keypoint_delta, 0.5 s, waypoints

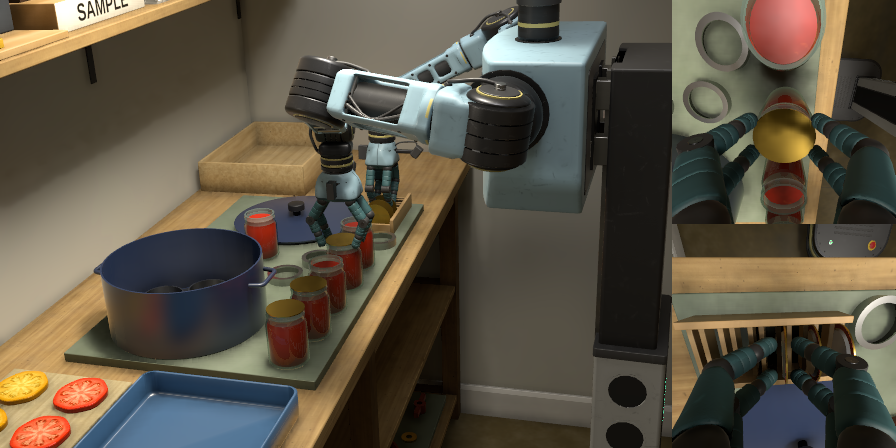R 61 708 1917, -3 100 -9, -30 -10 -95, 12, tips 19 -14 131, 19 14 131, -19 14 131, -19 -15 131. L -30 657 1591, 0 100 -1, 95 0 -31, 50, tips 19 33 131, 19 -33 131, -19 -33 131, -19 33 131. Base. Camera 777, -2 37 93, 100 6 0

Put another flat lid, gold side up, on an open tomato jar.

R500500500496499488504501512t500509500i500491500m500491500r500509500 L499501498512499499488499507t500508500i500492500m500492500r500509500
